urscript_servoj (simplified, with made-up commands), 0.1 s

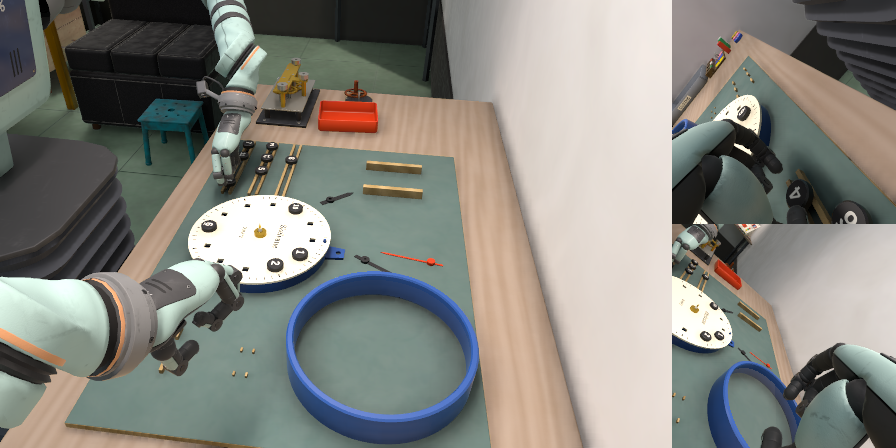R joints 68 97 -70 104 -39 46 95, 489 -309 173, 15 27 -95, 45 84 31, 17, tips 14 18 90, 14 60 92, 5 37 62. L joints 56 75 -69 127 103 -46 -24, 355 154 27, 2 -3 -100, 0 100 -3, 20, tips 14 -16 90, 14 -62 91, 5 -36 62. Torso joints 215. Base. Camera 622 -597 520, -8 79 -60, 99 12 3
right: servoj([1.1790, 1.7010, -1.2273, 1.8123, -0.6810, 0.7994, 1.6595])
right: rq_move(201)
right: set_thumb([0.014, 0.018, 0.090])
right: set_index([0.014, 0.060, 0.092])
right: set_middle([0.005, 0.037, 0.062])
left: servoj([0.9746, 1.3095, -1.2022, 2.2130, 1.7962, -0.7981, -0.4247])
left: rq_move(190)
left: set_thumb([0.014, -0.016, 0.090])
left: set_index([0.014, -0.062, 0.091])
left: set_middle([0.005, -0.036, 0.062])
set_torso([0.215])
set_base([0.000, 0.000, 0.0000])

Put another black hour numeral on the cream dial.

right: set_thumb([0.013, 0.018, 0.090])
right: set_index([0.013, 0.060, 0.092])
left: servoj([0.9893, 1.2850, -1.2235, 2.1925, 1.7811, -0.8341, -0.3858])
left: rq_move(212)
left: set_thumb([0.015, -0.021, 0.090])
left: set_index([0.015, -0.058, 0.091])
set_base([0.000, 0.000, -0.0001])
